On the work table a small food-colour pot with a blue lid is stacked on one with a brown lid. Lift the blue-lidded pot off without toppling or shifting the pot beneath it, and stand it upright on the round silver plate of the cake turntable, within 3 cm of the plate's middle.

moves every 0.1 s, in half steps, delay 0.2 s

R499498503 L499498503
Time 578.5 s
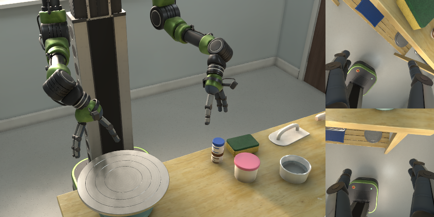C533 R446693494518593469418496442126t500425646i512574647m488574647e400632585 L549693540508596474450481415126t500575645i512426647m488426647e503633639

hold
Re499512498 L499496503e500512500
Re500522500 Le500522500
Re500534500 Le500534500
Re500536500 L501498502e500536500
Re501534497 L500500500e500534500
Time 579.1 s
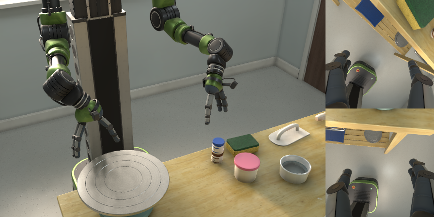C533 R446693494518593469418496442126t500425646i512574647m488574647e400635585 L549693540507596474450481415126t500575645i512426647m488426647e503636639

Le501524497
hold
hold
L499500503
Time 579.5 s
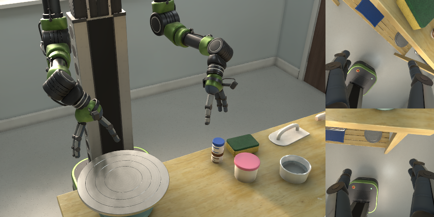C533 R446693494518593469418496442126t500425646i512574647m488574647e400639585 L549693540508596474450481415126t500575645i512426647m488426647e503640639

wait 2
R513496502497500497500t500506500i500494500m500494500
R530490502494500496500t500512500i500488500m500488500
R562480505488500491500i500489500m500489500
R590472508483500487500t500511499i500490499m500490499
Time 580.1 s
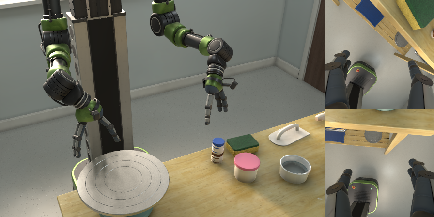C533 R448693494519593468418496442120t500431646i512568647m488568647e400640586 L549693540508596474450481415126t500575645i512426647m488426647e503641639

R616466509477502485500t500511500i500489500m500489500
R629466510477502483500t500511500i500489500m500489500
R638466510479502482500t500512500i500488500m500488500
R639468509479500484500t500511500i500489500m500489500
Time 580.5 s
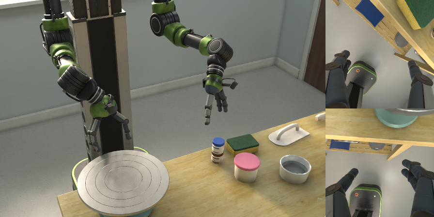C533 R462689495524588459418496443096t500443646i512556647m488556647e401640587 L549693540508596474450481415126t500575645i512426647m488426647e503641639

R641470508482500485500t500511500i500489500m500489500
R641472508484500486500t500503500i500497500m500497500
R643474508487502488500t500502500i500498500m500498500
R644478509488502490500t500502500i500499500m500499500
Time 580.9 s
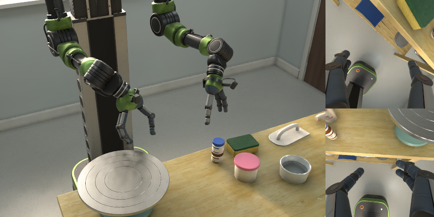C533 R488683496531580449417497444069t500457646i512542647m488542647e407639586 L549693540508596474450481415126t500575645i512426647m488426647e503641639

R644480509490502489500t500506500i500495500m500495500
R644482509492500490500t500501500i500499500m500499500
R639484509t500505499i500496499m500496499
R632486507496500495500t500499500i500500499m500500499
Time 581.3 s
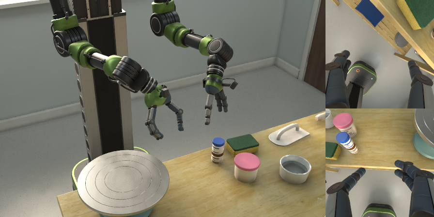C533 R509680497534576444416498446064t500459646i512540647m488540647e414638582 L549693540508596474450481415126t500575645i512426647m488426647e503641639

R613488506i500500499m500500499
R594492506499502496500i500501500m500501500
R565494504
R540494505
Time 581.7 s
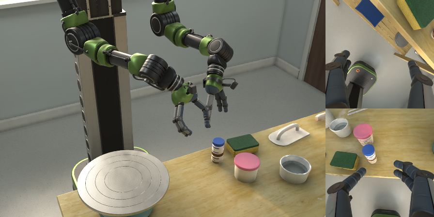C533 R530678498536574443416499446063t500459646i512540646m488540646e427632576 L549693540507596474450481415126t500575645i512426647m488426647e503641639

R520496503
R510498503
hold
hold
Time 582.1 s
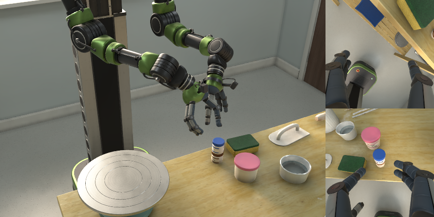C533 R537678499536573442416500446064t500459646i512540646m488540646e433629574 L549693540507596474450481415126t500575645i512426647m488426647e503641639

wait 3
R496496501
R494496502
R494496502
hold
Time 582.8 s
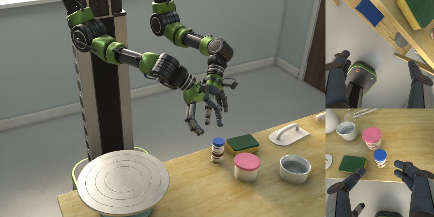C533 R538678499537573443416500446064t500459646i512540646m488540646e434629573 L549693540507596474450481415126t500575645i512426647m488426647e503641639

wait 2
R498492494t500501500i500499501m500499501
R502490487t500504500i500496501m500496501
R509502473t500503499i500498500m500498500
R517518464t500503500i500497500m500497500
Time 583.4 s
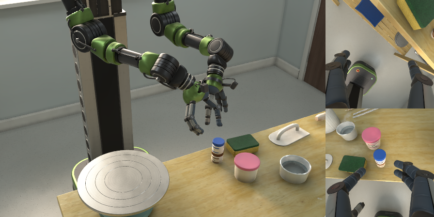C533 R538678499537573443416500446064t500459646i512540646m488540646e433629573 L549693540507596474450481415126t500575645i512426647m488426647e503641639

R520534461t500501500i500499500m500499500
R521538463t500504500i500496500m500496500
R518536468t500503500
R514530474t500505500i500495500m500495500
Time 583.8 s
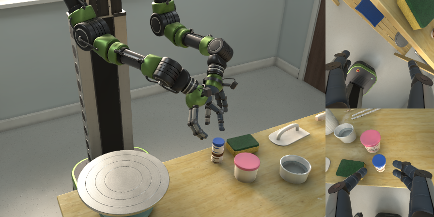C533 R540680493537573443416500446057t500462645i512537647m488537647e438625569 L549693540507596474450481415126t500575645i512426647m488426647e503641639

R508520482t500505500i500495500m500495500
R502514489t500505500i500495500m500495500
Rt500505500i500495500m500495500
Rt500505500i500495500m500495500
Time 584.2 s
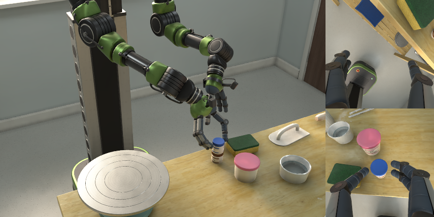C533 R543685488537573443416500446048t500467646i512532647m488532647e443619563 L549693540507596474450481415126t500575645i512426647m488426647e503641639

Rt500505500i500495500m500495500
Rt500505500i500495500m500495500
Rt500505500i500495500m500495500
Rt500505500i500495500m500495500
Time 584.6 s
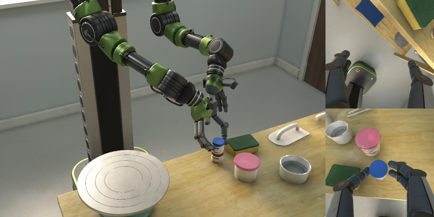C533 R544686487537573442416500446036t500473645i512527647m488527647e445617562 L549693540507596474450481415126t500575645i512426647m488426647e502641639

R497488503t500499500i500499500m500495500
R497478503t500503499i500497499m500498499
R496456501t500507497i500495498m500496498
R496436501t500508498i500496499m500497499
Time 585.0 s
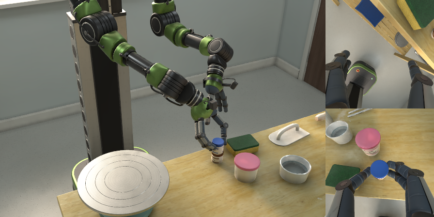C533 R544686487537573443416500446031t500475646i512524647m488523647e444618562 L549693540507596474450481415126t500575645i512426647m488426647e503641639

R490414497i500496499m500496499
R482404492
R469412484i500495499
R460432478
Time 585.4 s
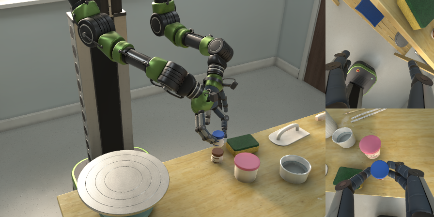C533 R543678487537573443416500446029t500477645i512523647m488523647e442620564 L549693540507596474450481415126t500575645i512426647m488426647e503641639

R463458479
R471476485
R482488492
R488494496
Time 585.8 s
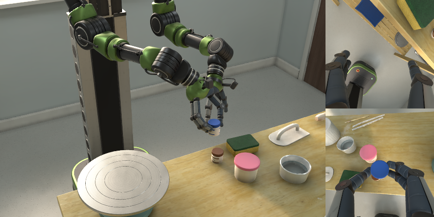C533 R538666484537573443416500446029t500477645i512523647m488523647e438623564 L549693540507596474450481415126t500575645i512426647m488426647e503641639

hold
hold
hold
R487496494
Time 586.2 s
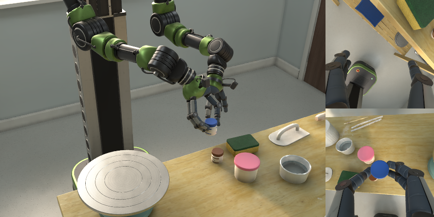C533 R536664483537573443416500446029t500477645i512523647m488523647e437623564 L549693540507596474450481415126t500575645i512426647m488426647e503641639

R474496486500502500500
R449494470
R424492455500504500500
R403488439501506502500
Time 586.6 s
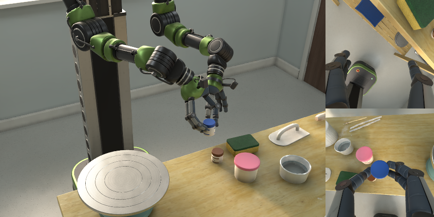C533 R534664481536573442415500447029t500477645i512523647m488523647e436623564 L549693540507596474450481415126t500575645i512426647m488426647e503641639

R390486431503506501500
R384486427503506501500
R382486426503506501500
R382488426501508502500
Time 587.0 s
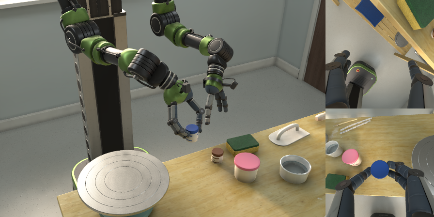C533 R519663471534574442414500449029t500477645i512523647m488523647e430625562 L549693540507596474450481415126t500575645i512426647m488426647e503641639

R382488428501508502500
R385490429500508500500
R387494430502506499500
R395498434502506499500
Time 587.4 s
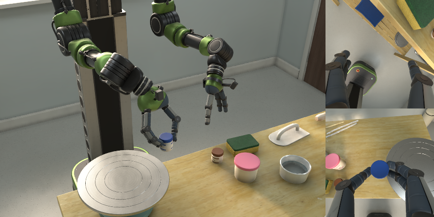C533 R500661459531575441412500452029t500477645i512523647m488523647e423626558 L549693540507596474450481415126t500575645i512426647m488426647e503641639

R402502440501506502500
R414510446501506502500
R426518455501506502500
R441528466
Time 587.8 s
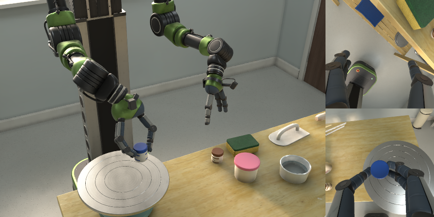C533 R483661447530575441411500455029t500477645i512523647m488523647e417625553 L549693540507596474450481415126t500575645i512426647m488426647e503641639

R457534475
R471536485
R485534493
R491526499
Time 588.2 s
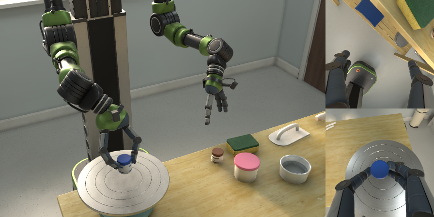C533 R474666441528576441410500457029t500477645i512523647m488523647e414623549 L549693540507596474450481415126t500575645i512426647m488426647e503641639

R496518501t500504499i500496499m500496499
Rt500501500i500499500m500499500
R499504503t500499500i500501500m500501500
Rt500498500i500502500m500502500
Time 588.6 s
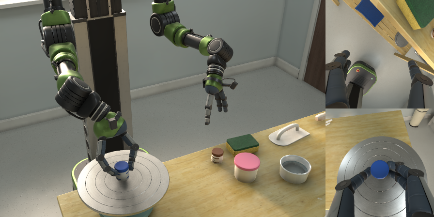C533 R473671440528576441410500457030t500477645i512524647m488523647e414623548 L549693540507596474450481415126t500575645i512426647m488426647e502641639

Rt500497500i500504500m500504500
Rt500496500i500504500m500505500
Rt500493500i500507500m500507500
Rt500494500
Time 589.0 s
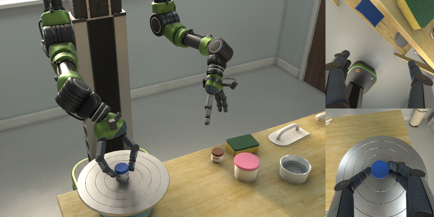C533 R473671440528576441410500457035t500474646i512526647m488526647e414623548 L549693540507596474450481415126t500575645i512426647m488426647e502641639

hold
hold
hold
hold
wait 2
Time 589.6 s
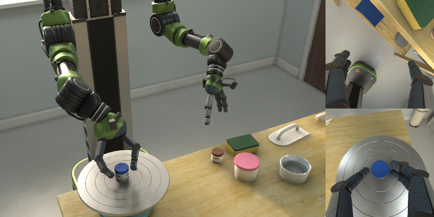C533 R473671440528576441410500457048t500467646i512533647m488532647e414623548 L549693540507596474450481415126t500575645i512426647m488426647e503641639

R501498502i500499500
R501498504
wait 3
R496492508t500496500i500504500m500504500
R494484513
R488468526t500489500i500511500m500511500
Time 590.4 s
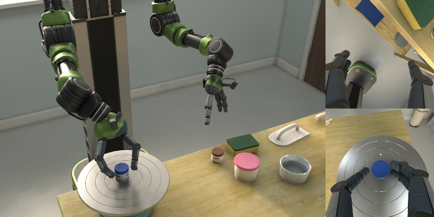C533 R473671441528576441410500457048t500467646i512532647m488532647e414623548 L549693540507596474450481415126t500575645i512426647m488426647e503641639

R483452536t500497500i500503500m500503500
R476432551t500491500i500509500m500509500
R471416561t500496500i500504500m500504500
R470412564t500488500i500512500m500512500
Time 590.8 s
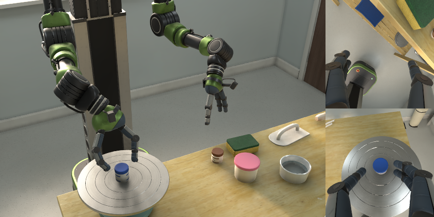C533 R471666444528576441410500457062t500460646i512539647m488539647e412625552 L549693540507596474450481415126t500575645i512426647m488426647e503641639

R474416558t500489500i500511500m500511500
R480434545i500509499
R486454531m500504499
R492474518
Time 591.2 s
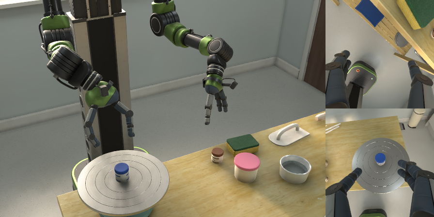C533 R467652454528575441410500457085t500448646i512550647m488550647e409630559 L549693540507596474450481415126t500575645i512426647m488426647e503641639

hold
hold
hold
hold
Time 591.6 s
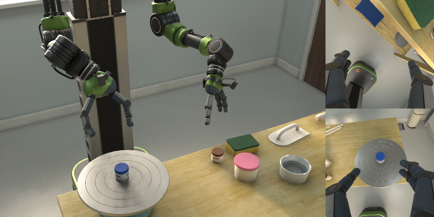C533 R465648457528576441410500457090t500446646i512553646m488553646e409631561 L549693540507596474450481415126t500575645i512426647m488426647e503641639

hold
hold
hold
hold
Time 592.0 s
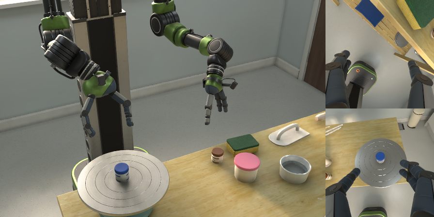C533 R465648457528576441410500457090t500446646i512553646m488553646e409631561 L549693540507596474450481415126t500575645i512426647m488426647e503641639

hold
hold
hold
hold
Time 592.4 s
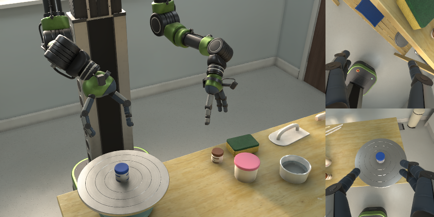C533 R465648457528576441410500457090t500446646i512553646m488553646e409631561 L549693540507596474450481415126t500575645i512426647m488426647e503641639

done
